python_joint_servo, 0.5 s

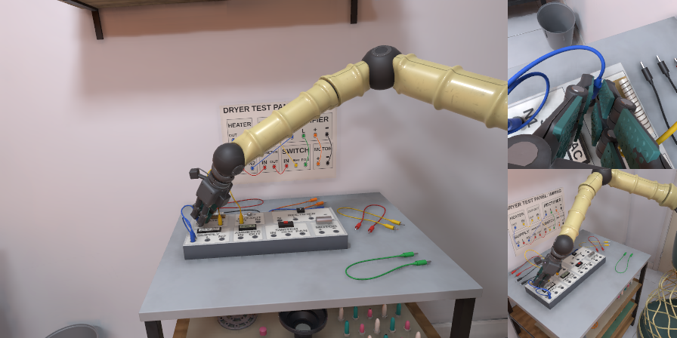R joints 110 14 56 88 74 50 -101, 918 72 82, 57 7 -82, 11 -99 0, 10. Torso joints 531. Camera 176 597 499, 66 -68 -30, -73 -68 -6
arm.servo_j([1.913, 0.243, 0.985, 1.536, 1.287, 0.870, -1.770])
arm.gripper.move(0.010)
torso.move(0.531)

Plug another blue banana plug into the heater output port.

arm.servo_j([1.908, 0.241, 0.983, 1.535, 1.282, 0.866, -1.766])
arm.gripper.move(0.006)
